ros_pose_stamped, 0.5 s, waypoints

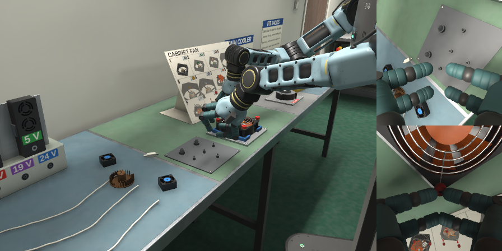R 502 -78 52, 6 -13 -99, 89 46 0, 5, tips 19 -9 109, 19 12 109, -19 5 107, -19 -5 107. L 531 235 101, 53 -31 -79, -84 -13 -52, 14, tips 19 15 108, 19 -15 109, -19 -15 109, -19 15 109. Base. Camera 429 1044 462, 19 -90 -39, -98 -21 0
right_pose: {position: {x: 0.5019, y: -0.0779, z: 0.0523}, orientation: {x: 0.520, y: 0.851, z: -0.038, w: 0.059}}
right_gripper: {position: 0.0054}
right_thumb: {thumb_x: 0.0186, thumb_y: -0.0094, thumb_z: 0.1091}
right_index: {index_x: 0.0186, index_y: 0.0122, index_z: 0.1093}
right_middle: {middle_x: -0.0186, middle_y: 0.0048, middle_z: 0.1073}
right_ring: {ring_x: -0.0186, ring_y: -0.0052, ring_z: 0.1072}
left_pose: {position: {x: 0.5309, y: 0.2347, z: 0.1007}, orientation: {x: -0.681, y: 0.655, z: -0.318, w: 0.076}}
left_gripper: {position: 0.0137}
left_thumb: {thumb_x: 0.0186, thumb_y: 0.0148, thumb_z: 0.1085}
left_index: {index_x: 0.0186, index_y: -0.0151, index_z: 0.1091}
left_middle: {middle_x: -0.0186, middle_y: -0.0148, middle_z: 0.1086}
left_ring: {ring_x: -0.0186, ring_y: 0.0152, ring_z: 0.1089}
base: {forward: 0.0000, left: 0.0000, turn_left: 0.000}

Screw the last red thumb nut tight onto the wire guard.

right_pose: {position: {x: 0.4799, y: -0.0727, z: 0.0517}, orientation: {x: 0.922, y: 0.381, z: -0.067, w: 0.029}}
right_gripper: {position: 0.0000}
right_thumb: {thumb_x: 0.0186, thumb_y: 0.0014, thumb_z: 0.1009}
right_index: {index_x: 0.0186, index_y: -0.0038, index_z: 0.0971}
right_middle: {middle_x: -0.0186, middle_y: -0.0061, middle_z: 0.0975}
right_ring: {ring_x: -0.0186, ring_y: 0.0057, ring_z: 0.0974}
left_pose: {position: {x: 0.5310, y: 0.2348, z: 0.1006}, orientation: {x: -0.681, y: 0.655, z: -0.317, w: 0.076}}
left_gripper: {position: 0.0135}
left_index: {index_x: 0.0186, index_y: -0.0152, index_z: 0.1098}
left_middle: {middle_x: -0.0186, middle_y: -0.0150, middle_z: 0.1086}
left_ring: {ring_x: -0.0186, ring_y: 0.0153, ring_z: 0.1089}
base: {forward: -0.0001, left: 0.0002, turn_left: 0.000}
